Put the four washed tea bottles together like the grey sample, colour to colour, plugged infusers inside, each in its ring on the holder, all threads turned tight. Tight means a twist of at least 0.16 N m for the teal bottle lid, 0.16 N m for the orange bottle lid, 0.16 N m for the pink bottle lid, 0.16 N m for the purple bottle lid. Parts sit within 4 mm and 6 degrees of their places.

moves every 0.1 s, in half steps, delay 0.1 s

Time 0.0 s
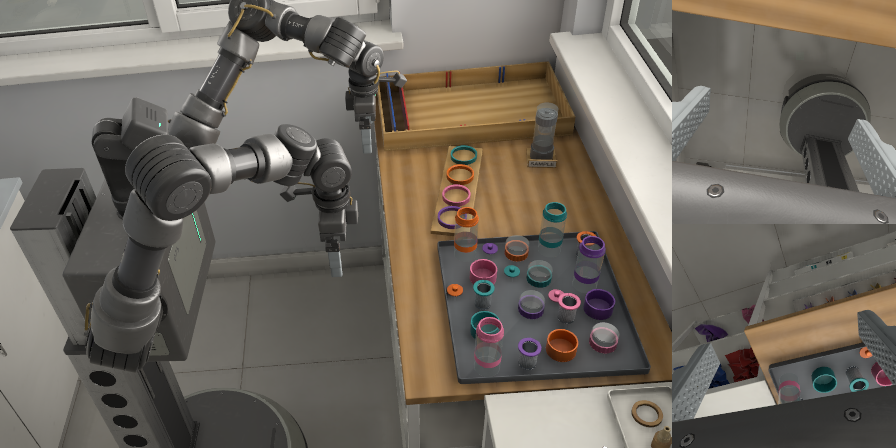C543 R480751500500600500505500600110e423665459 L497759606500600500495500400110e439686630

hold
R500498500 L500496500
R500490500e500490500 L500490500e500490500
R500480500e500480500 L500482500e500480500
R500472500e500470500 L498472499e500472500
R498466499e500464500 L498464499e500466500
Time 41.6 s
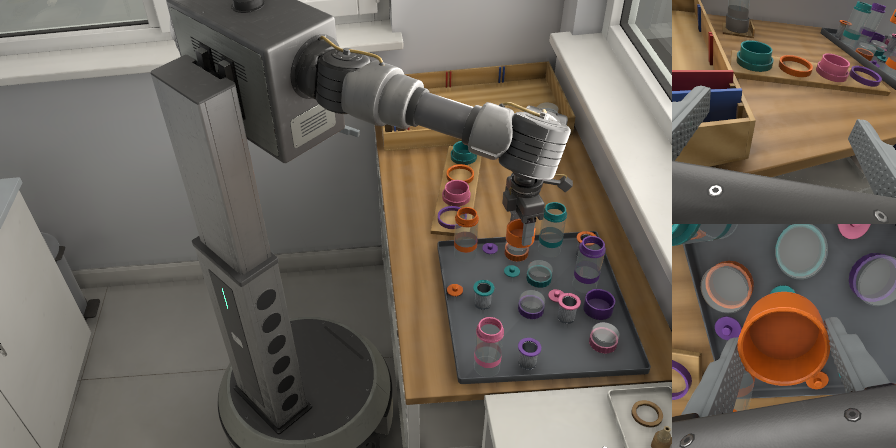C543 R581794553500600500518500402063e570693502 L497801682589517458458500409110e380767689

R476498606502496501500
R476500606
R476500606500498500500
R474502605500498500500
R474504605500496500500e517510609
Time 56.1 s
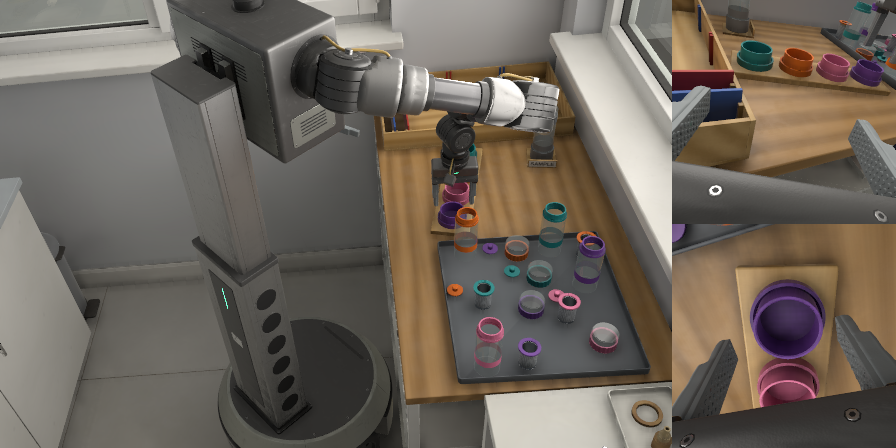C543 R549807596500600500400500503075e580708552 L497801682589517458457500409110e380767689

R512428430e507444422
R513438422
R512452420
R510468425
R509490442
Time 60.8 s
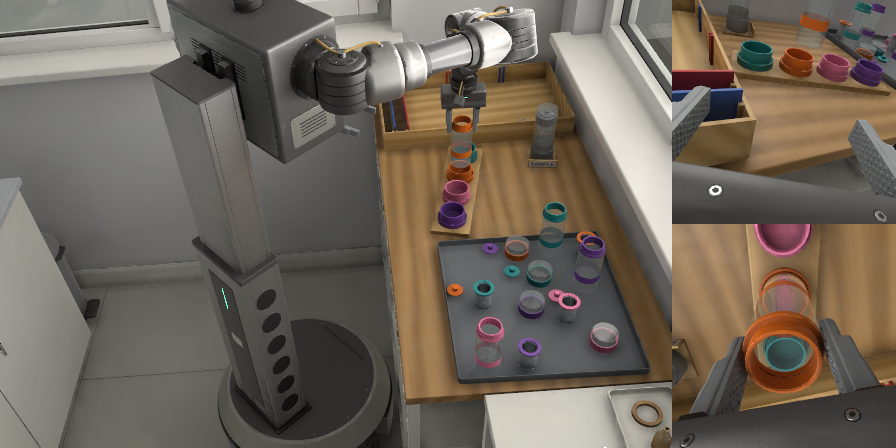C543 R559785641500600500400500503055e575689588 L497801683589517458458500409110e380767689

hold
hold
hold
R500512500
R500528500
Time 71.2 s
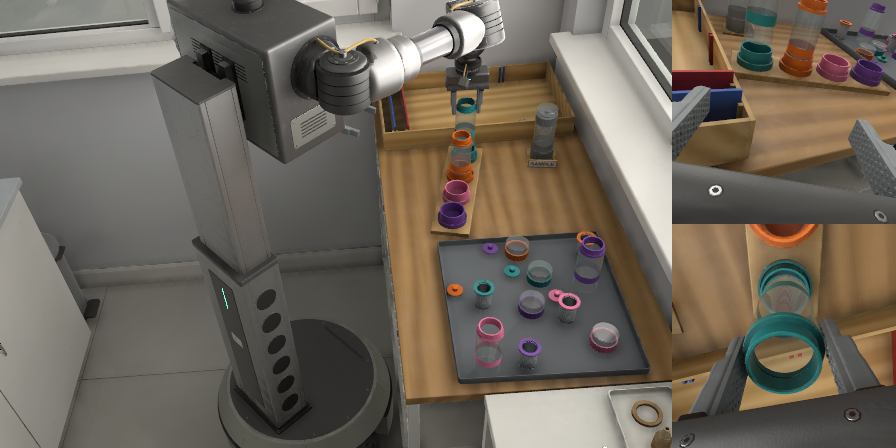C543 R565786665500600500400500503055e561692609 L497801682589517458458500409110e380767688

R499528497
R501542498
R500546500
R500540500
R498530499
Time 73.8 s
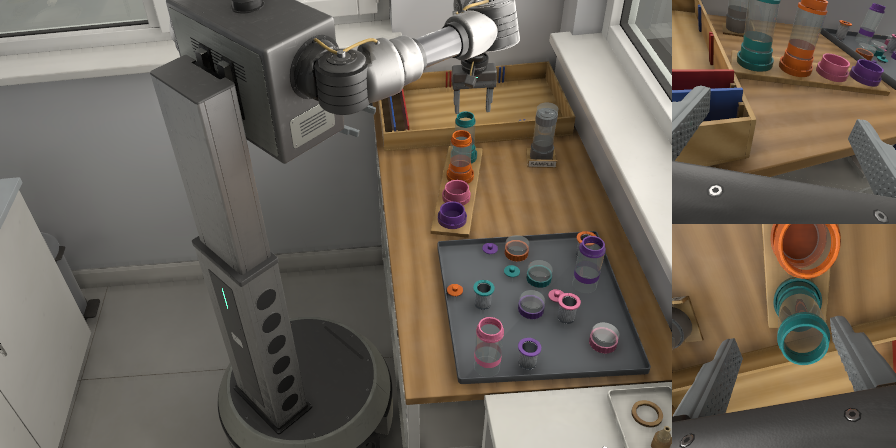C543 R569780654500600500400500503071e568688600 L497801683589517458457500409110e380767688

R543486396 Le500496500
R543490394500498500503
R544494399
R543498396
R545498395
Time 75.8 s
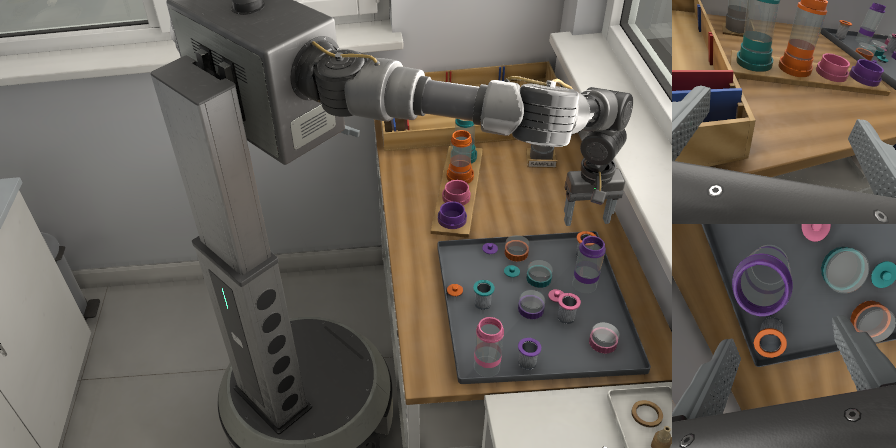C543 R617785543500600500400500500074e575685511 L497801682589517458458500409110e380767688

R513518468
R506506489
hold
hold
hold
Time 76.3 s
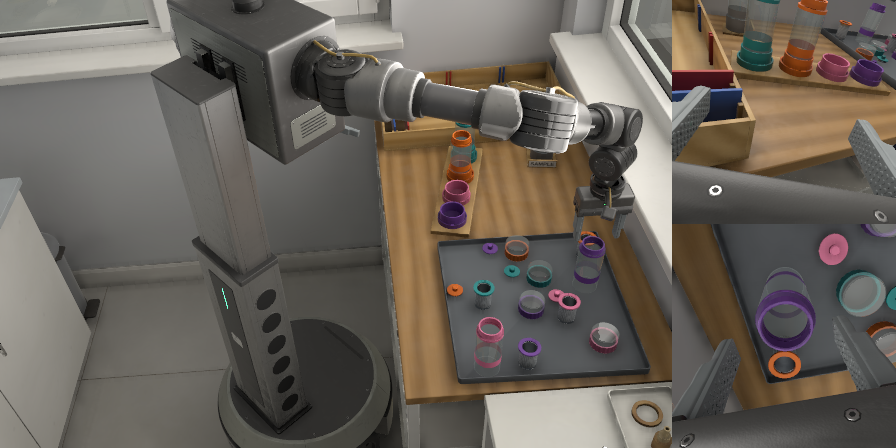C543 R620788537500600500400500499074e574687509 L497801682589517458458500409110e380767688

hold
R497500501
hold
hold
R499516502
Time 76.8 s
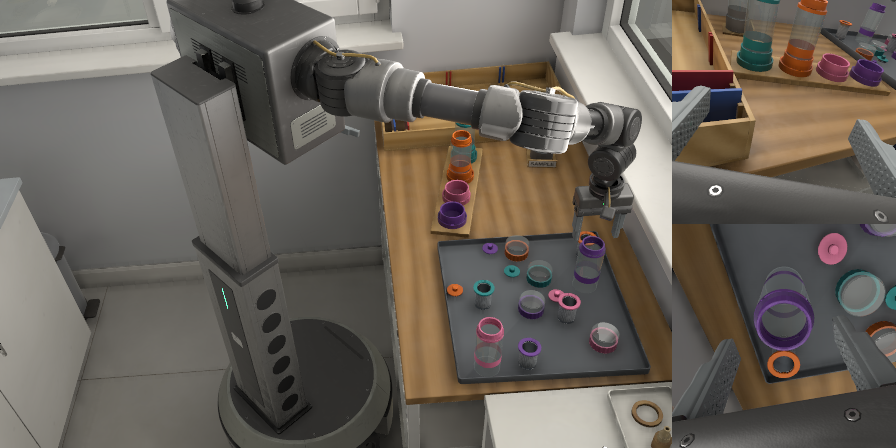C543 R619788538500600500400500499074e574687509 L497801682589517458458500409110e380767688

R500534500
R500546500
R501548503
R502544501
R500534500
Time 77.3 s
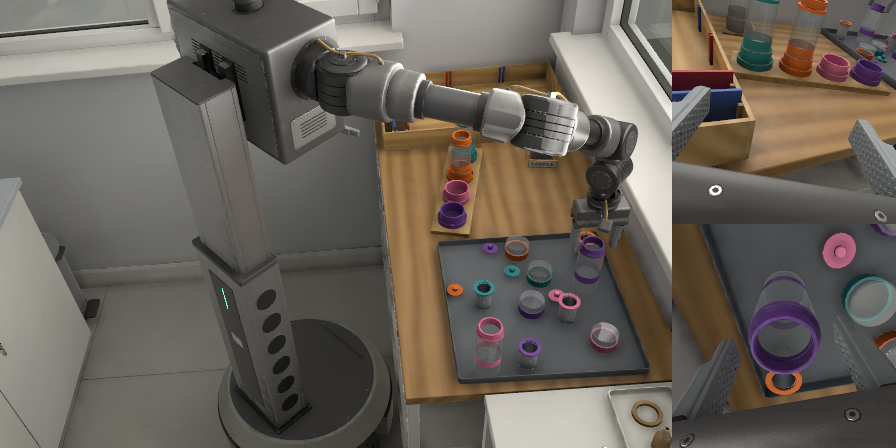C543 R620798538500600500400500499074e575692512 L497801682589517458458500409110e380767688

R498518499
R498506499
hold
R500500500500500500470
hold
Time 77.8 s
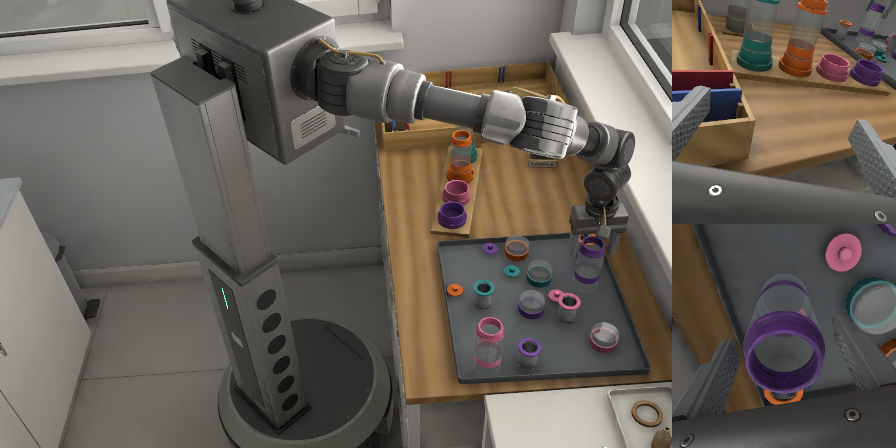C543 R619801538500600500400500499074e576694514 L497801682589517458458500409110e380767688

hold
hold
hold
hold
R497474501
R494448506
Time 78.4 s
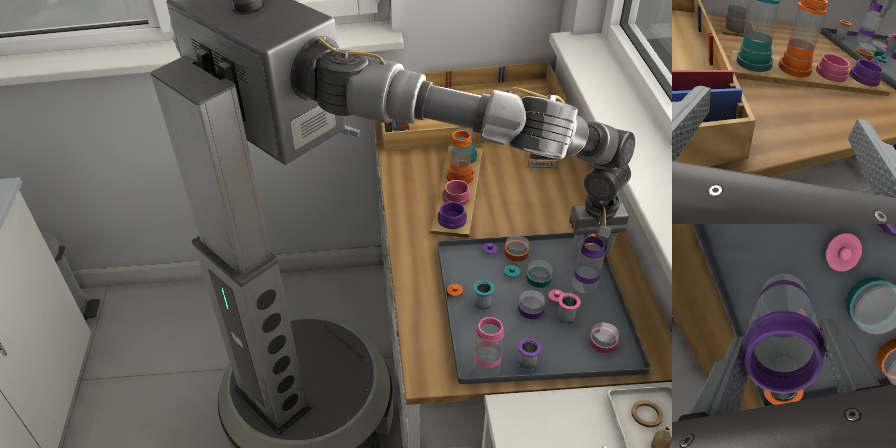C543 R619801538500600500400500499055e576694514 L497801682589517458458500409110e380767688

R474436523500498500500e495460477
R450436543500496500500e492464474
R434444558500494500500e492472479
R426456564499494502500
R422466569499496502500
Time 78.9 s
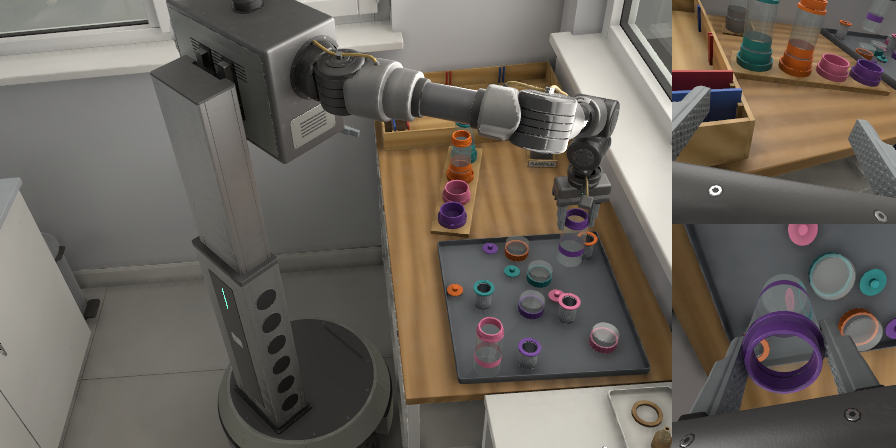C543 R608786547501600500400501496055e574686508 L497801682589517458457500409110e380767688

R420474571499496502500
R419478572501494503500
R417482574501494503500
R417486574500496500500e520492547
R417490572500496500500e521492557
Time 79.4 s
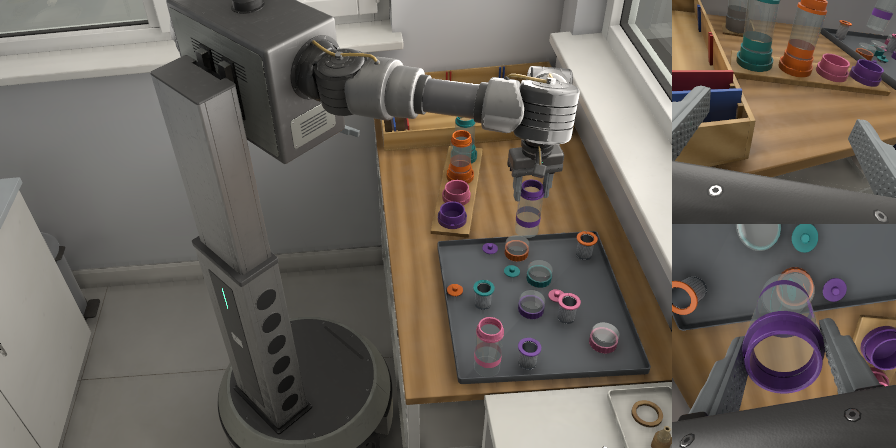C543 R587779566500600500400500492055e575684512 L497801682589517458458500409110e380767688

R417492572499494502500e524494569
R417496572499494502500e523498583
R417500574e522498594
R417506574502496501500
R420516571501494503500
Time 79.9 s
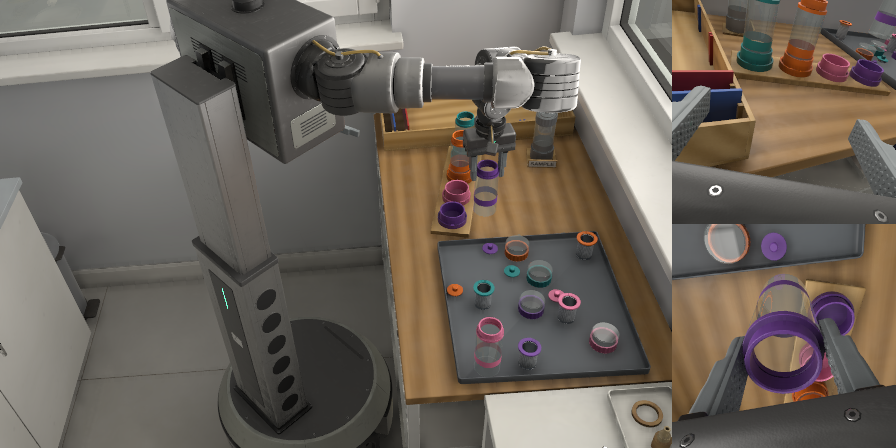C543 R564778586501600500401501488055e582683532 L497801682589517458458500409110e380767688

R424524565499494502500
R443534551500496500500
R465538530
R483524513
R496508501
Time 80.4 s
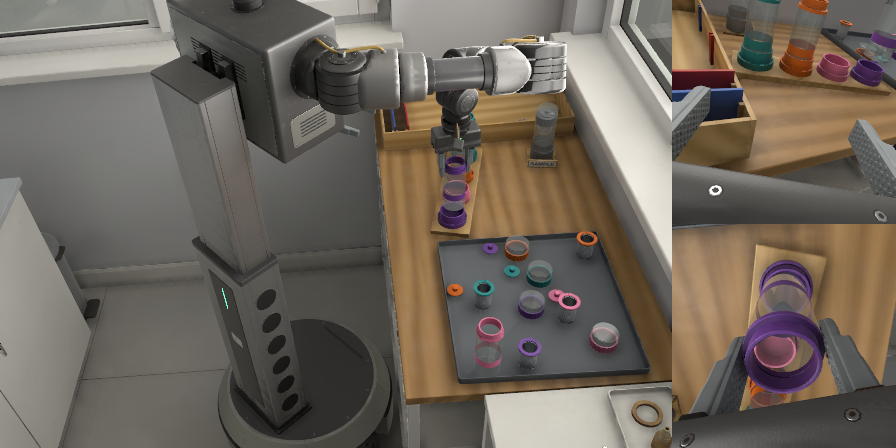C543 R549786599500600500401500484055e583690556 L497801683589517458458500409110e380767688

hold
R501500498500498500500
hold
R499498502
R500500500
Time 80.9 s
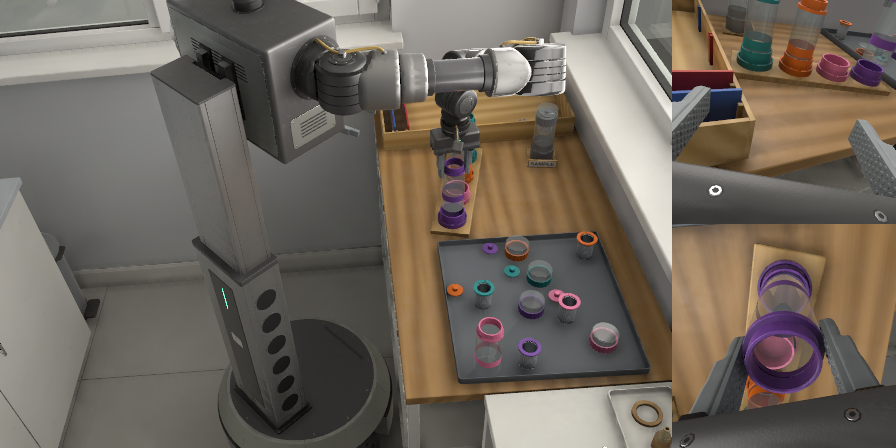C543 R549787599500600500401500483055e583691557 L497801682589517458458500409110e380767688

R500512500
R500528500
R499538502e498524506
R499544502e499526504
R500540500e497526501
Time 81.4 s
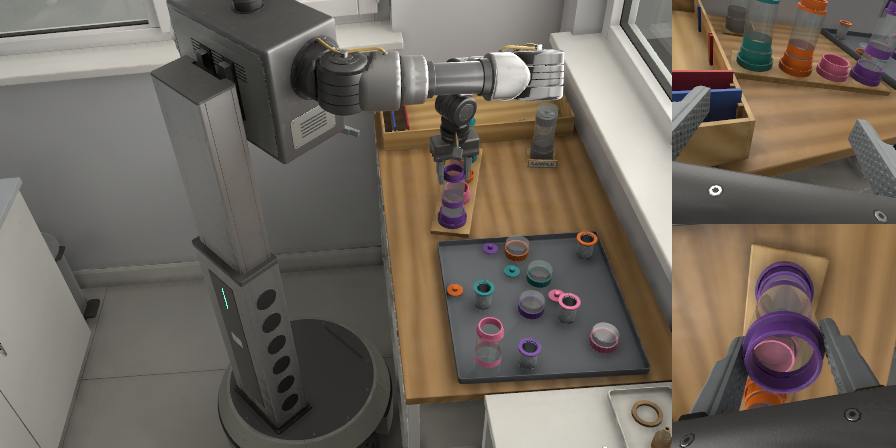C543 R549793599500600500401500483055e582694558 L497801682589517458458500409110e380767688

R501530498
R500514500
R498504499
hold
hold
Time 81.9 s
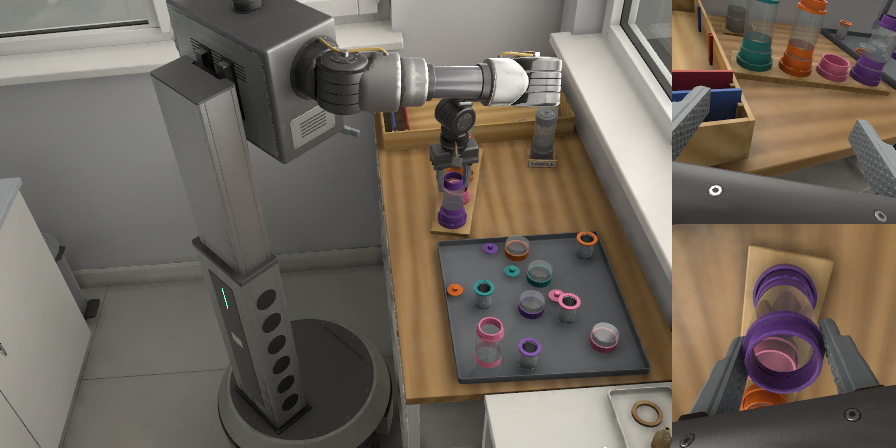C543 R549798599501600500401501484055e582699558 L497801682589517458458500409110e380767688

R500500500500500500500
hold
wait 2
R500500500500500500516
hold
hold
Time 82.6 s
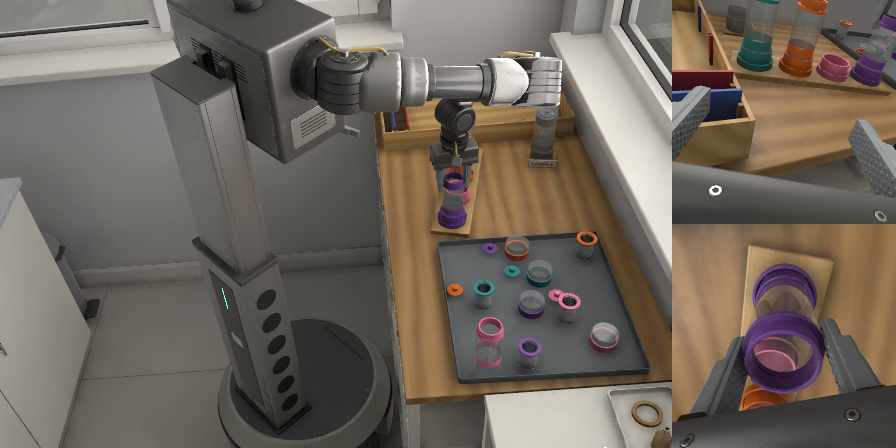C543 R549798600500600500401501483063e582699558 L497801682589517458458500409110e380767688

hold
R500498500
R500478500
R500454500
R501436496
R504432489499500502500
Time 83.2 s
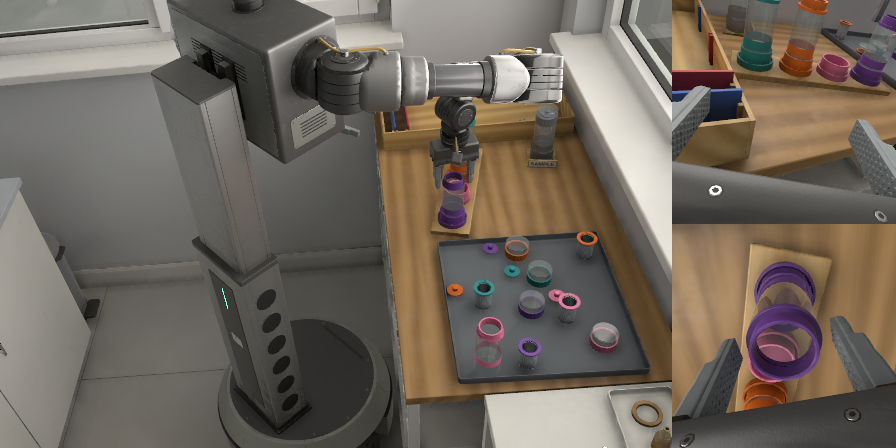C543 R549793600501600500401501483071e582695558 L497801682589517458458500409110e380767688

R517438468
R533452439
R540468416e494470391
R543478402e486476377
R540484397
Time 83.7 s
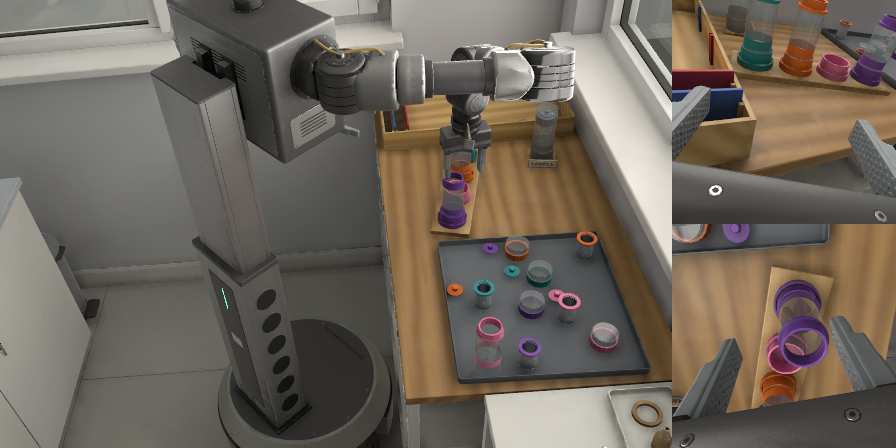C543 R555779588500600500401500483071e583685540 L497801683589517458457500409110e380767688

R534490397498500499503
R528496396
R524498394
R520500393
R517502392
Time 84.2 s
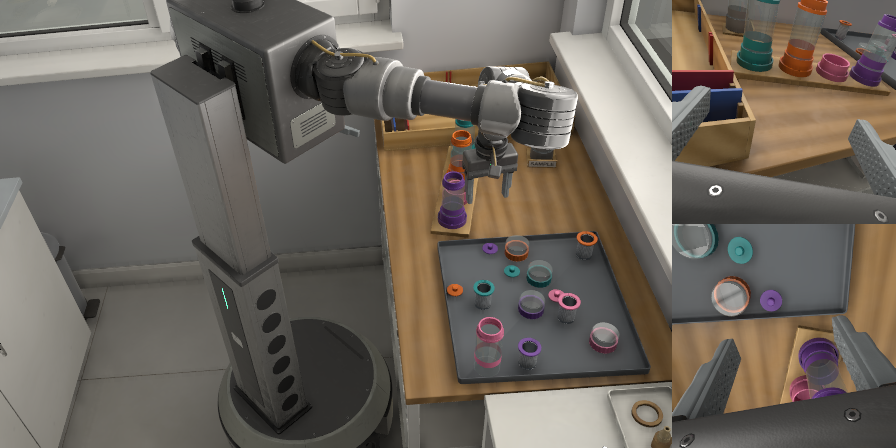C543 R564776560500600500401500483074e572684505 L497801682589517458457500409110e380767688

R508504391
R502506391500500500500
R496508391
R491510394e406506421
R487512393e410490435
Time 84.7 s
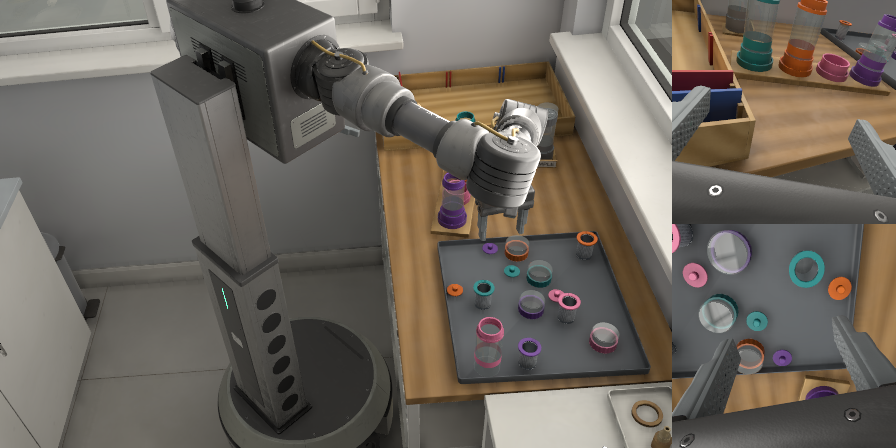C543 R566778530499600500401500483074e549688476 L497801682589517458457500409110e380767688

R483512393e411480443
R477512396
R471516396
R468520399
R466522405e420498469
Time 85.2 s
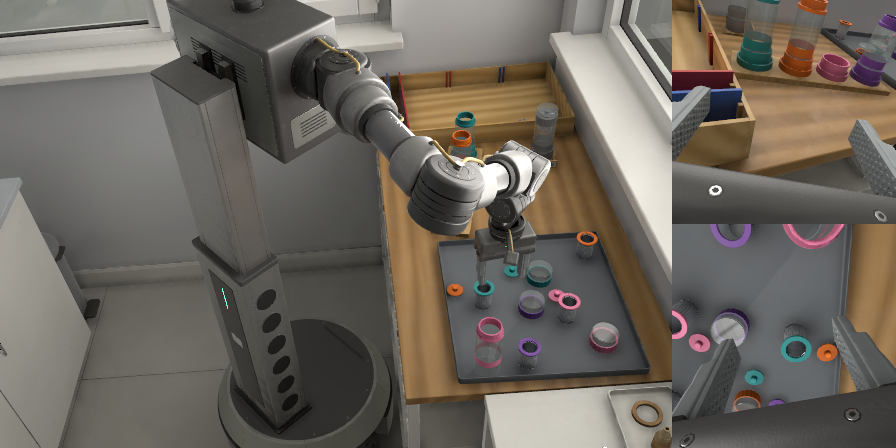C543 R561781501500600500401500483074e525685461 L497801682589517458457500409110e380767688

R469524422
R476526446
R487520470
hold
hold
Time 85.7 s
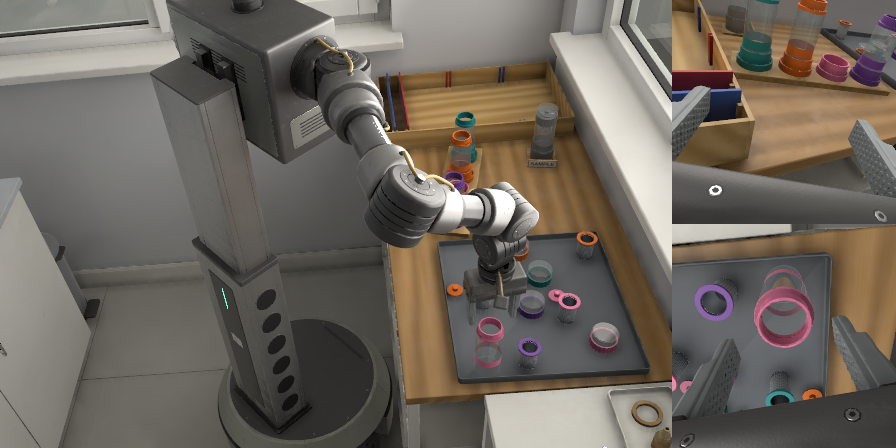C543 R554788483500600500401500483074e510685457 L497801682589517458458500409110e380767688

hold
R500516500
R502534501
R502544501e513526504
R500546500
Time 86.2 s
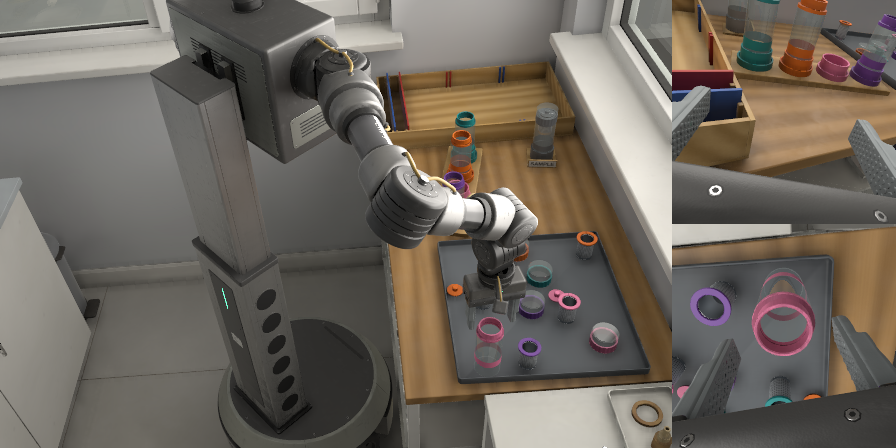C543 R554791483500600500401500484074e512686457 L497801682589517458458500409110e380767688

R500542500
R500536500
R498520499
R500506500
hold
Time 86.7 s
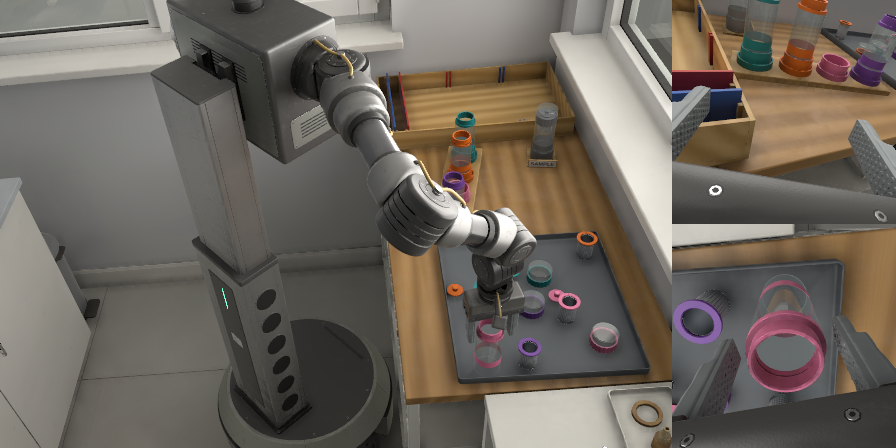C543 R554801483500600500401500483074e515691458 L497801682589517458458500409110e380767688

R499500502500500500471
hold
hold
hold
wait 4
R500472500
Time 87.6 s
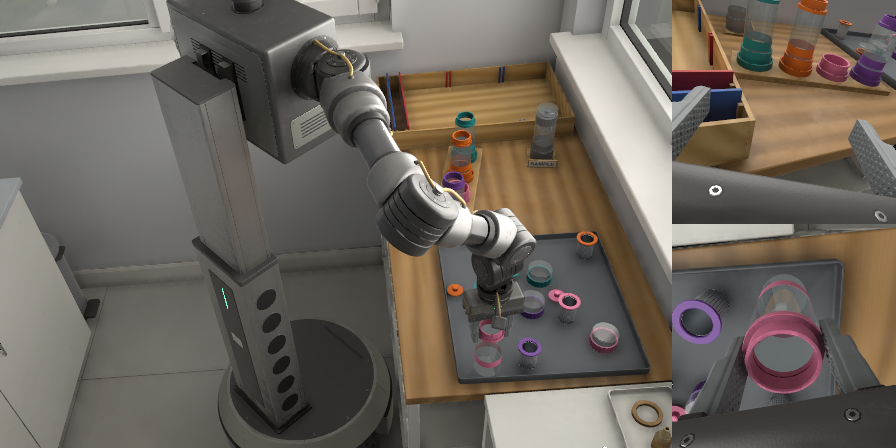C543 R554802483500600500401500484055e515691458 L497801682589517458458500409110e380767688

R502444501
R508430509e487476496
R519428525
R539436547
R557448565500500500500
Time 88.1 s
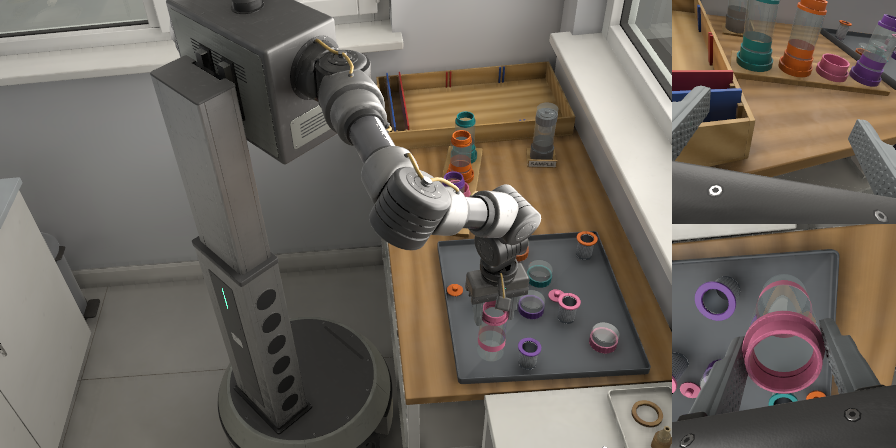C543 R556788486500600500401500484055e513686458 L497801682589517458458500409110e380767688

R565462576
R565468583
R558474586
R554478591
R552482593
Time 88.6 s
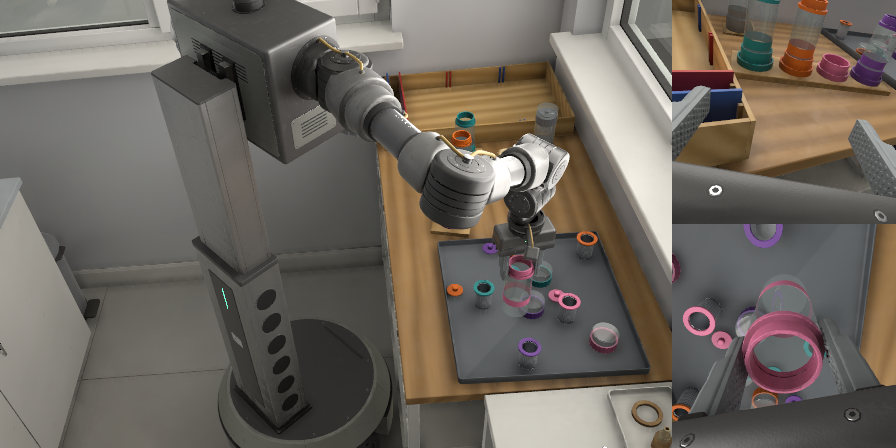C543 R572777506500600500401500484055e534684466 L497801682589517458458500409110e380767688

R547486595
R541490598
R536490602
R525492603
R518494605
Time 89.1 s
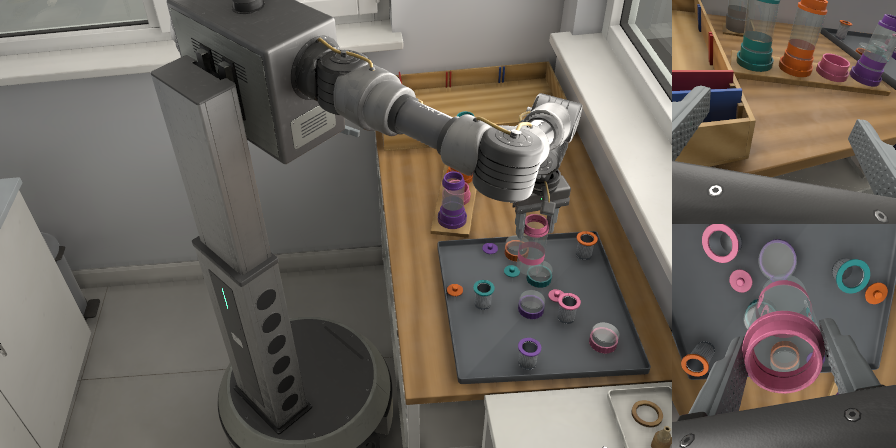C543 R584774532500600500401500484055e556687482 L497801682589518458458500409110e380767688

R511496607e565502583
R505498607e560498587
R496500608e555490590
R486502607e549482594
R478502604e543470598 Le502498501
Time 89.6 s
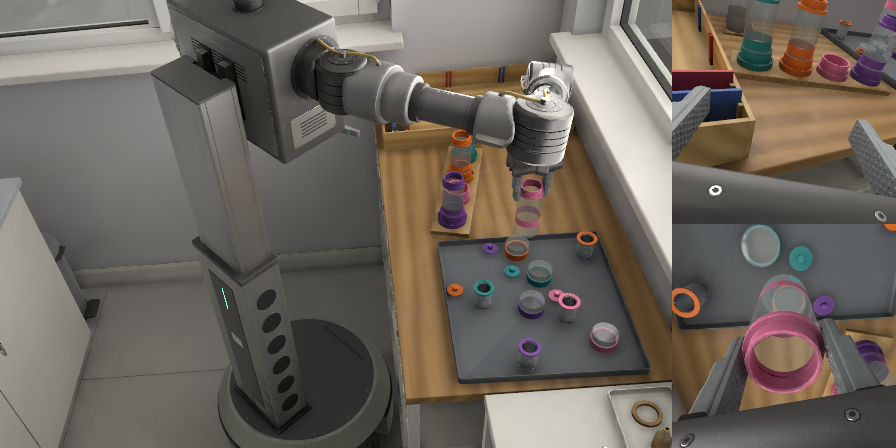C543 R586773561500600500401500484055e573687506 L497801682589517458458500409110e380767688

R471504602e536474602
R464506598e529486598
R457508598
R454512596
R448514594
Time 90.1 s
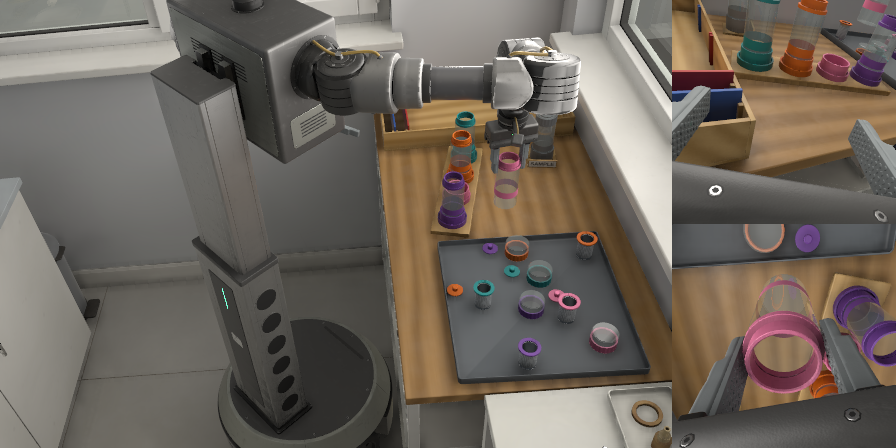C543 R578775588500600500401500484055e582682533 L497801682589517458458500409110e380767688

R443516589
R438518587e500514603
R437524582e493516605
R440528575e487520597
R452532558
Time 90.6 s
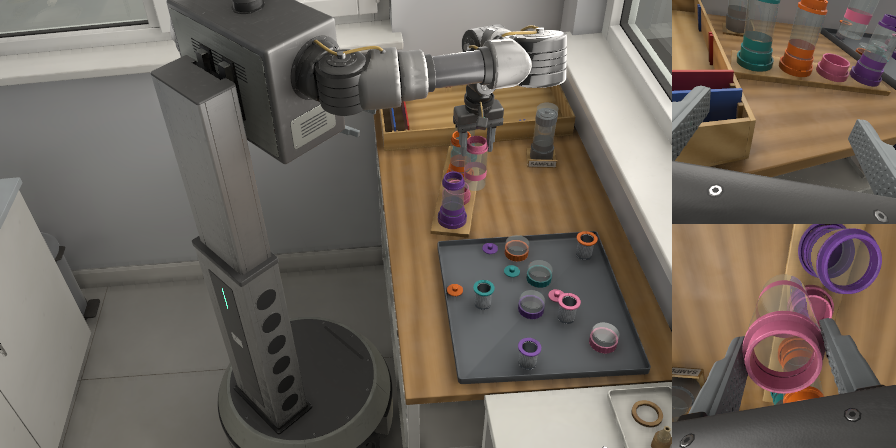C543 R562780612500600500401500484055e582686561 L497801682589517458458500409110e380767688

R467534536
R484522516
R494506504
hold
hold
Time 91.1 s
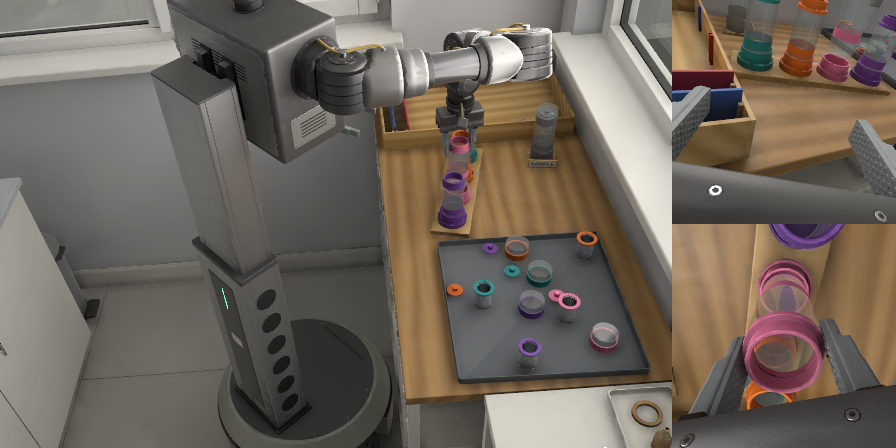C543 R555787621500600500401500484055e580692573 L497801682589517458458500409110e380767688

R500512500
R500528500
R501542498
R501546498
R498540499
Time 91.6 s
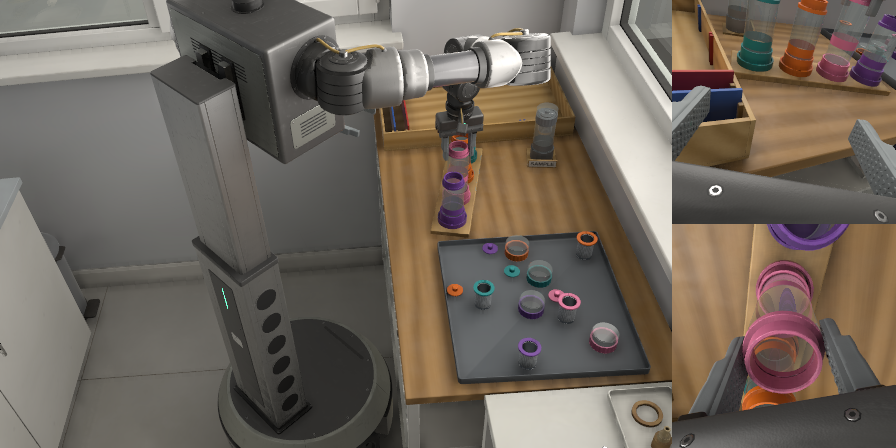C543 R555792621500600500401500484055e579695573 L497801682589517458458500409110e380767688

R500530500
R500516500
hold
hold
hold
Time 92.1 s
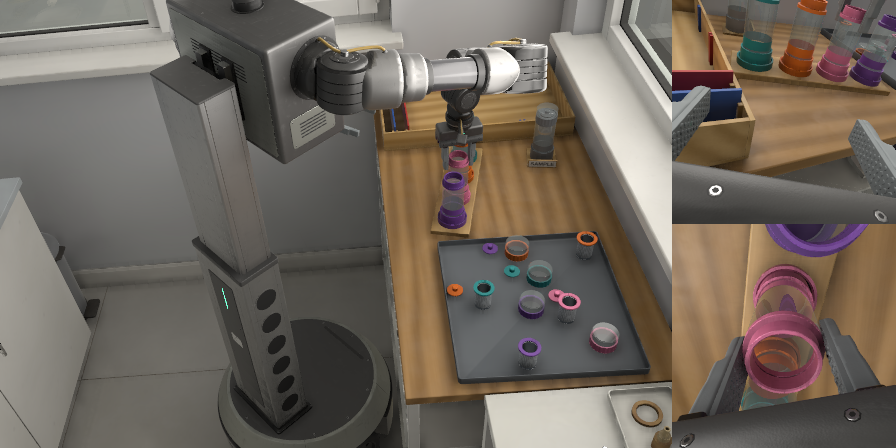C543 R554798621500600500401500484055e579700574 L497801682589517458458500409110e380767688

R502500501
hold
hold
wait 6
R500500500500500500516
hold
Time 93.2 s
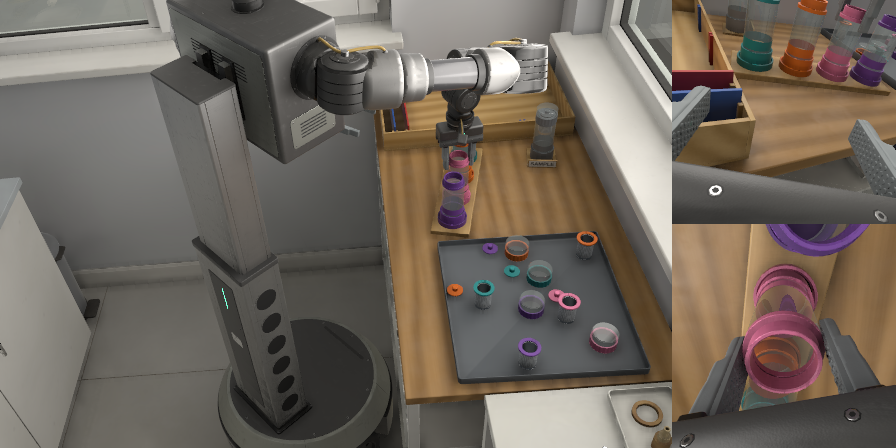C543 R555798621500600500401500484055e579700574 L497801682589517458458500409110e380767688

hold
hold
hold
hold
R500486500
R498464499
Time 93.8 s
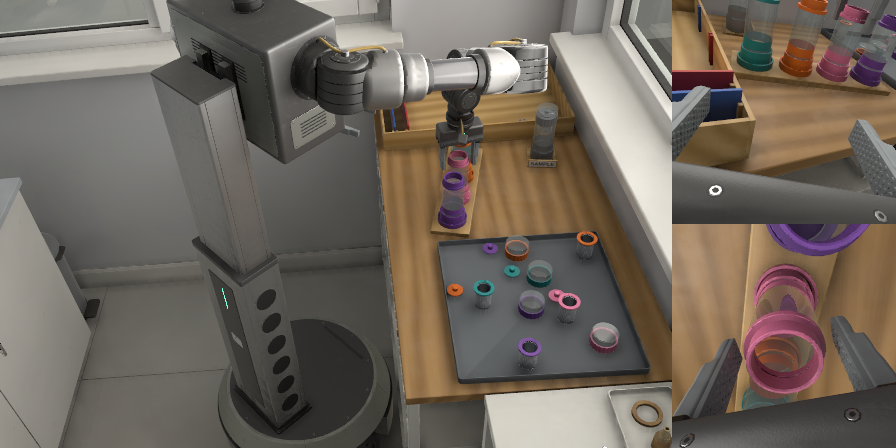C543 R555798621500600500401500484071e579700574 L497801682589517458458500409110e380767688

R500442494500498500500
R506430483500494500500
R513432462500492500500
R521452435500490500500
R530476415500488500460
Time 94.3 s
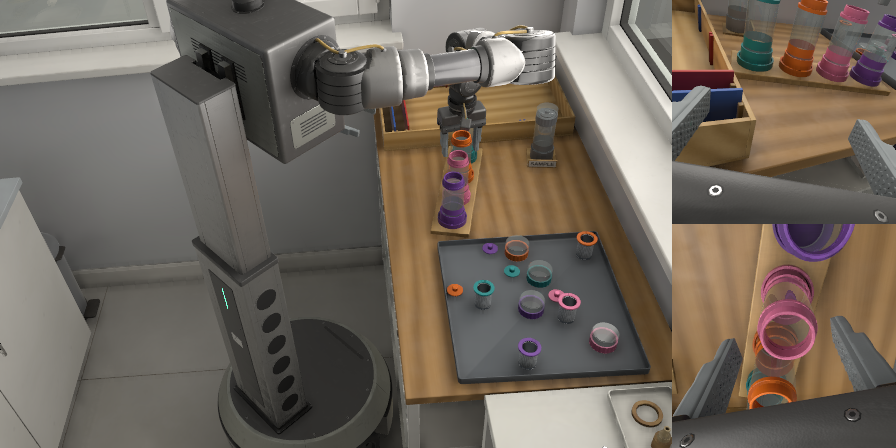C543 R556784617500600500402500480071e581690568 L497801683589517458457500409110e380767688

R534498404500486500500e508490398
R534514402500486500500e502498398
R532524403500488500500e495506399
R531530405497488501500
R531534407498486499500
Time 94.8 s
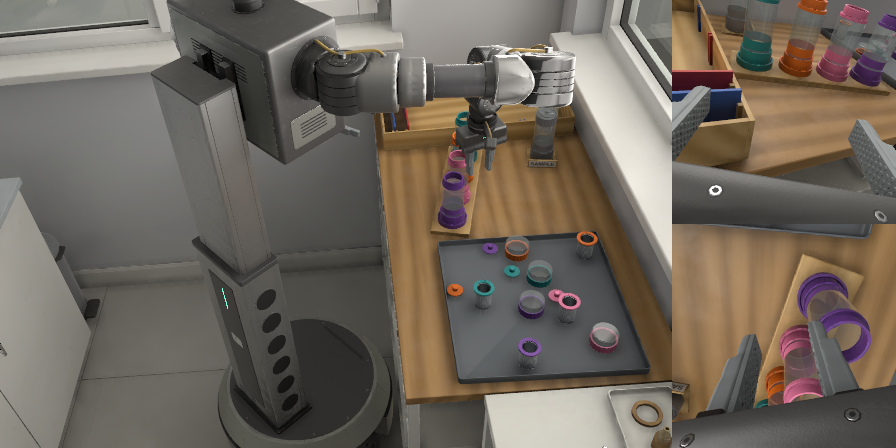C543 R564783593500600501405500468032e583688541 L497801682589517458457500409110e380767688

R533542408500486500500
R531546411500488500500
R531550413500488500500
R528554416500488500500
R526558420500488500500
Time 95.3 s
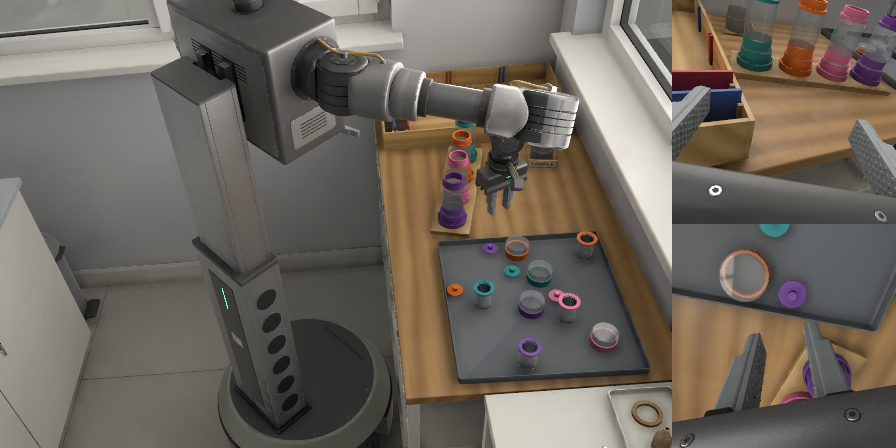C543 R573795568500600500410500457031e577693517 L497801682589517458458500409110e380767688

R524564428501486498500e481514462
R519564441501488498500
R514556463500492500500
R508540482500494500500
R502518494
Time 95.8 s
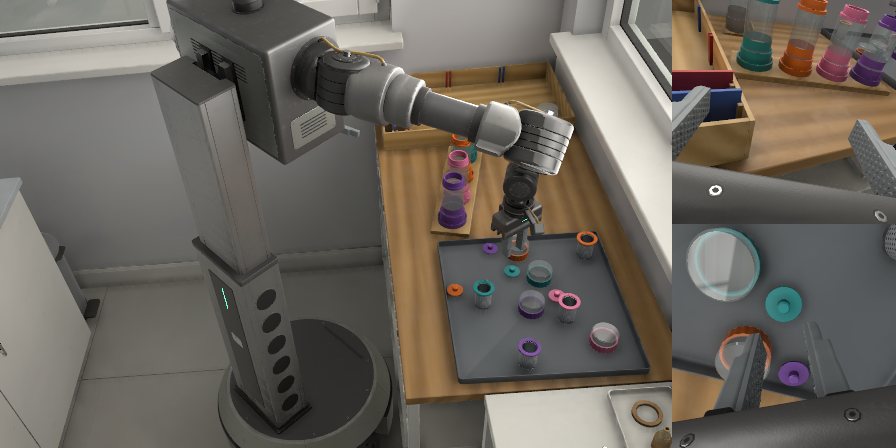C543 R579811551500600500415499448031e573698508 L497801682589517458458500409110e380767688

hold
hold
hold
hold
R499514502
